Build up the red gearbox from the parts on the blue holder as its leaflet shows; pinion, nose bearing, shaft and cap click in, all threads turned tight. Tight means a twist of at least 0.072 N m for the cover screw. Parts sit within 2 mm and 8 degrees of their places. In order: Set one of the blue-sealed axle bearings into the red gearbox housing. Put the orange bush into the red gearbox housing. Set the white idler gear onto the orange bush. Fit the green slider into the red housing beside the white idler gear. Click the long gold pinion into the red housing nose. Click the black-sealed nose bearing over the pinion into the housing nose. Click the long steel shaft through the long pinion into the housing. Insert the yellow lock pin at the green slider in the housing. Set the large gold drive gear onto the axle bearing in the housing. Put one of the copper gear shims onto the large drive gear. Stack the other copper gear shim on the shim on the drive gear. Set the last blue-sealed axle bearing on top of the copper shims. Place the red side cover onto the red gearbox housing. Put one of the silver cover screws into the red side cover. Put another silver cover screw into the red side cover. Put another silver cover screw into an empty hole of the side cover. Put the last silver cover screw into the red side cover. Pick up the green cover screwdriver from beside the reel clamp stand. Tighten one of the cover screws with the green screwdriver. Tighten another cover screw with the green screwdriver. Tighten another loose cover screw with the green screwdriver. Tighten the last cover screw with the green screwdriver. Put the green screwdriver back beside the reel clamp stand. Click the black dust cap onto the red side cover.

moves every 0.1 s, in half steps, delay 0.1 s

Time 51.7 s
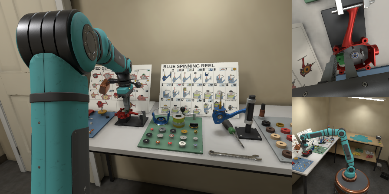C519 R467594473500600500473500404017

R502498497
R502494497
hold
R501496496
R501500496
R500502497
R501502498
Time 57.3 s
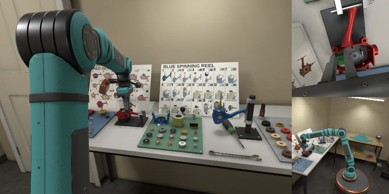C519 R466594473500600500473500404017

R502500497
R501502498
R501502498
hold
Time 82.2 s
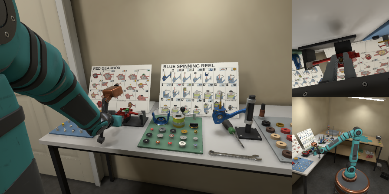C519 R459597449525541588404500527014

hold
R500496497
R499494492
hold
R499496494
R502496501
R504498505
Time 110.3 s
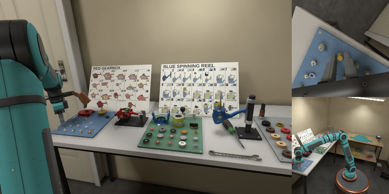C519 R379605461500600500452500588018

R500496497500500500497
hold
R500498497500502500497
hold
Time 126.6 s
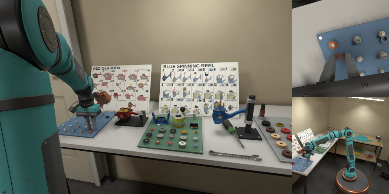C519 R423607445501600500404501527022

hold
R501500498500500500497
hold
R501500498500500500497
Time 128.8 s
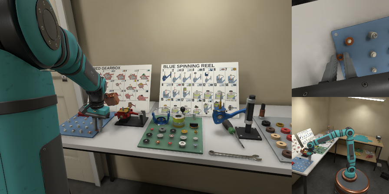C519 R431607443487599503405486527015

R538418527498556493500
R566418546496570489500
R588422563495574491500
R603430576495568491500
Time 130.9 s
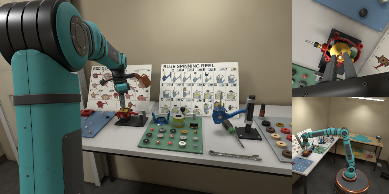C519 R462587465500600500465501594015

hold
R501498498
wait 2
R501508498
R501518498
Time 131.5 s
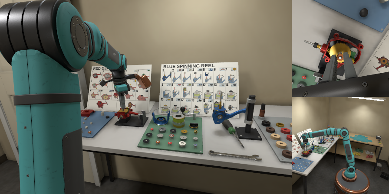C519 R462588465500600500465500594015

R500524497
R500522497
hold
R501506498
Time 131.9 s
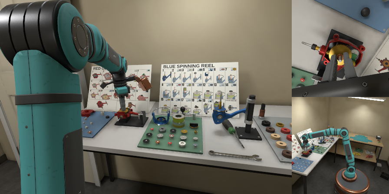C519 R462592465500600499465501594015

hold
hold
hold
R501498498500500500507
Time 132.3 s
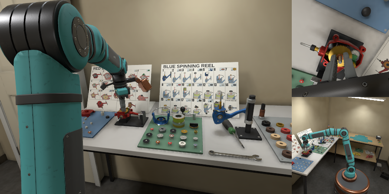C519 R462593466500600500465500594015

hold
hold
hold
R500476497
R500456497500502500500
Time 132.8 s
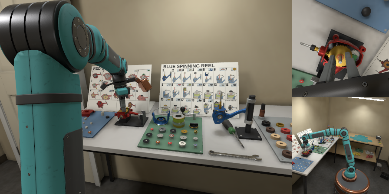C519 R462593466500600499465501594022

R500438497500506500500
R495436494500514500500
R473456476500534500500
R446480455500552500500
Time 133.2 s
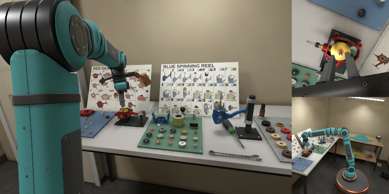C519 R461584465500600499469501595022

R420506437500560500500
R405524426500558500503
R401536423500558500500
R399542421500558500500
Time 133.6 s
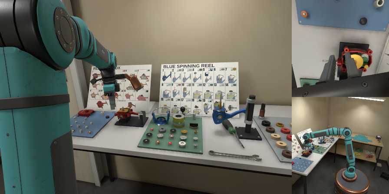C519 R449586456500600500500500600022

R399546421500556500500
R399548421502554501500
R407552425502556501500
R416554432502558501500
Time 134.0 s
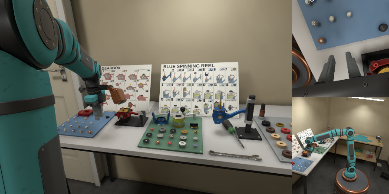C519 R432593444501600500531500595025

R441550452499552502500
R465542470499540502500
R485526486499524502500
hold
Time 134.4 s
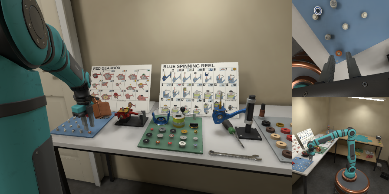C519 R423601437500600500555500583025

hold
R500498497500502500500
hold
hold
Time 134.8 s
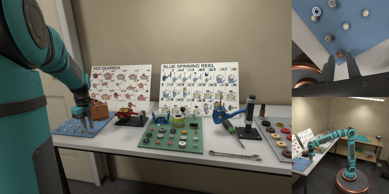C519 R423602436500600500558500581025

R501498498
R501500498
R501510498
R501520498
R503520500
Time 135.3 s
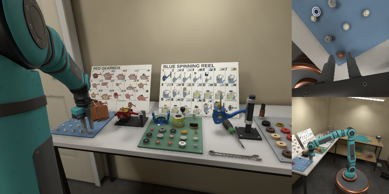C519 R422603436500600500558500581025

R503514500
hold
hold
hold
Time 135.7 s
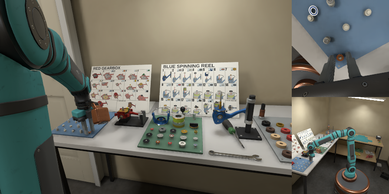C519 R423606437500600500558500581025

R500498497500500500497
R500498497500500500496
hold
R501496498500500500497
hold
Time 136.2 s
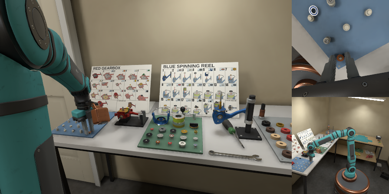C519 R423606437500600500558500581021

R501496498500500500497
hold
R501498498500500500497
hold
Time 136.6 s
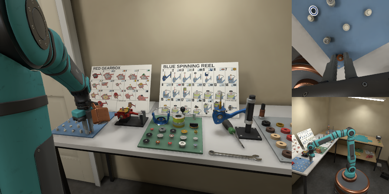C519 R423606437500600500558500581016

hold
R502498497502500501496
R502498497502500501508
hold
hold
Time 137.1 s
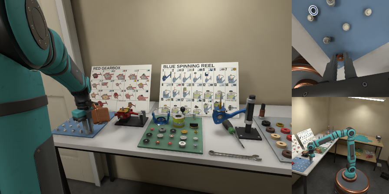C519 R423606437500600500558500581015

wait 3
R501478498500502500500
R506456502500504500500
R525436517500510500500
R547426534500514500500
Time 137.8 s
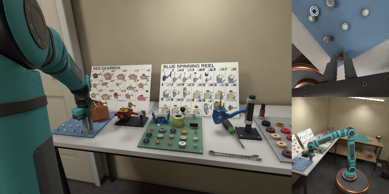C519 R423603437500600500559500580015

R570430550500518500500
R586438562500516500500
R596448569500516500500
R600454573501516498500
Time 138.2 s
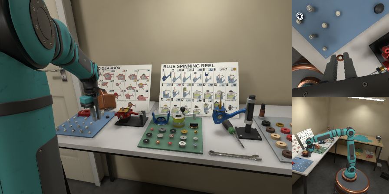C519 R434592445500600500566500575015

R602458574501516498500
R603460573501514498500
R601468571500514500500
R594478565500516500500
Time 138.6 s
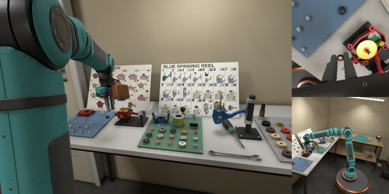C519 R450586457500600500572500569015

R572498551501516498500
R547514531501514498500
R523516516
hold
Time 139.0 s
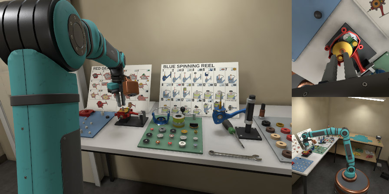C519 R461586465500600500578500563015

hold
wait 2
R501500498
R500502500
hold
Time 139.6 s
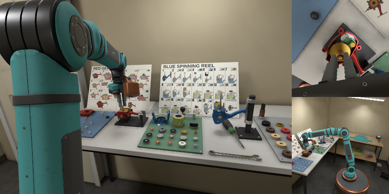C519 R462587465500600500578500562015

R500502500
R501504498
R501506498
hold
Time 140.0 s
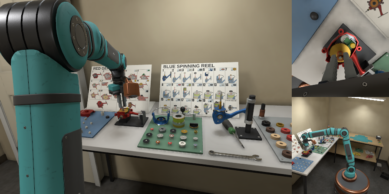C519 R461588466500600500578500562015

hold
hold
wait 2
R500508497
R500516497
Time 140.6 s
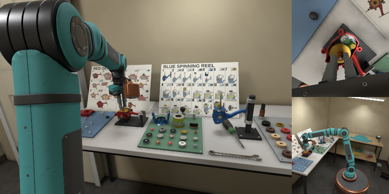C519 R461589466500600500578500562015

R501522498
R501518498
R501512498
hold
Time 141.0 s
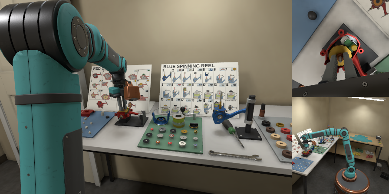C519 R461592466500600500578500562015

hold
hold
hold
R501498498500500500510
R501498498500500500507
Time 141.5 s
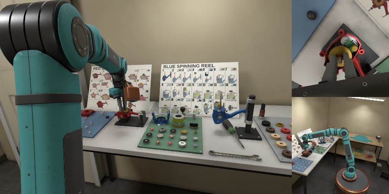C519 R461593466500600500578500562015

hold
hold
hold
hold
R500474497
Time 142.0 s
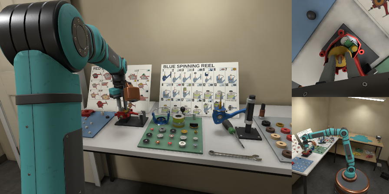C519 R461593466500600500578500562022

R500452497
R500436497500490500500
R498436496500476500500
R488454493500450500500
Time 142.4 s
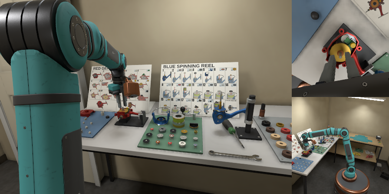C519 R461587466500600500578500563022

R473470489500424500500
R448490482500406500500
R426504475500398500500
R406516467500396500500
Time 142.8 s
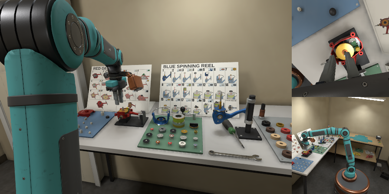C519 R456582464501600499545500589022

R394522463502396501500
R394528463502396501500
R399528467502396501500
R406526467500396500500
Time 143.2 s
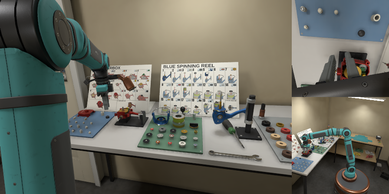C519 R440586459501600500489500599022

R408524469500396500500
R409524467499394502500
R408526469499394502500
R402530467499396502500
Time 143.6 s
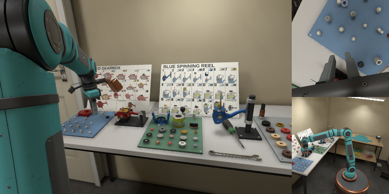C519 R425590455501600500436501577022

R394534463500396503500
R394536463500396503500
R402536467502396501500
R421534471500398500500
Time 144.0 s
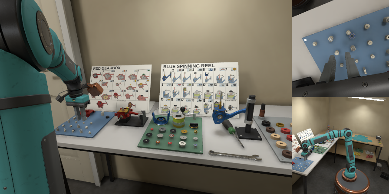C519 R408596449501600500404501529022

R440532479499402502500
R464528487499420502500
R482526491500442503500
R494518495500468503500
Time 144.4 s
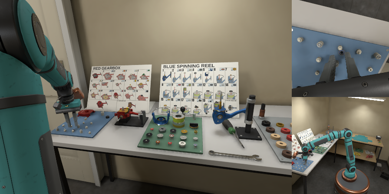C519 R399602447501600500402501479022

R500508497502484501500
hold
R501498498
hold
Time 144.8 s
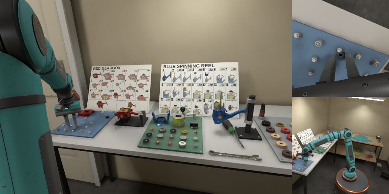C519 R399604446500600500405500469022

hold
R501504498
R501512498
R501518498
R501518498
R501512498
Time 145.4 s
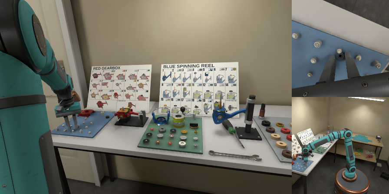C519 R399605446500600500405500469022

R501506498
hold
hold
R501498498500500500478
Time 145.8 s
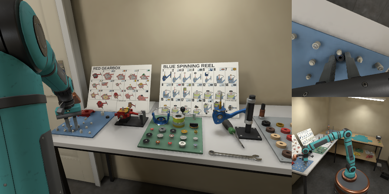C519 R399607446500600500405500469022

hold
hold
hold
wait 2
R502482497500508500500
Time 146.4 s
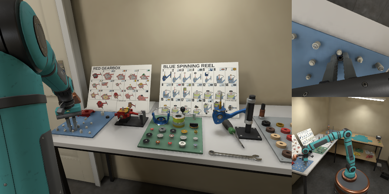C519 R399607447500600500405500469014

R504466498500520500500
R514456501500546500500
R526456505500572500500
R550458514500592500500
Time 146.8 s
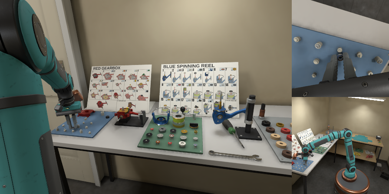C519 R400603447500600500401500483014

R571458520500600500500
R593458527500604500500
R608458531501604498500
R609460532501606498500
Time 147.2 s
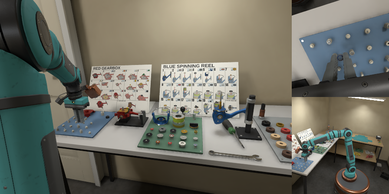C519 R409598449500600500405500530014

R603464530501606498500
R598466528500608500500
R596468527500608500500
R596468527498608499500
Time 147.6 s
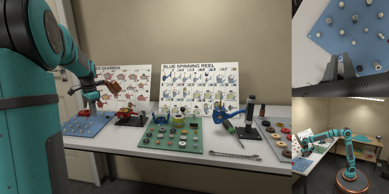C519 R427591455500600500444499583014

R596468527498606499500
R603466530498606499500
R611464533501606498500
R612468532501606498500
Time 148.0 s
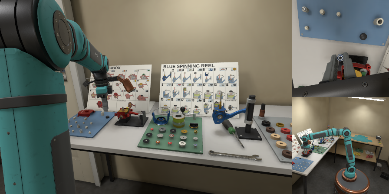C519 R443587460500600500500500600014

R602476529501606498500
R581488523500604500500
R559498515500600500500
R537510508500580500500
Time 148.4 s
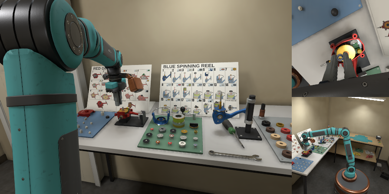C519 R458584464500600500555500584014

R519516505500556500500
R509514502500532500500
R504508498
hold
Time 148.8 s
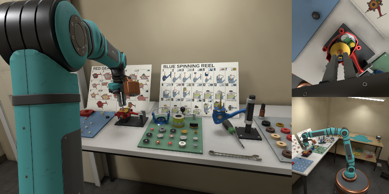C519 R462586466500600500578500563014

hold
R501498498
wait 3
R500500497
hold
hold
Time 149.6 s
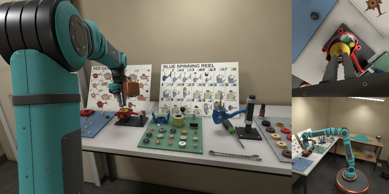C519 R462586465500600500579500562014

R501500498
R501502498
R501504498
R500504497
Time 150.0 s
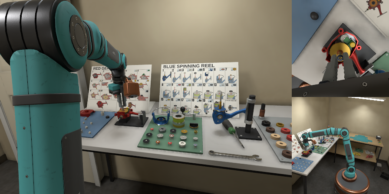C519 R462587465500600500579500562014

hold
hold
R501498498
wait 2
R501510498
R501522498
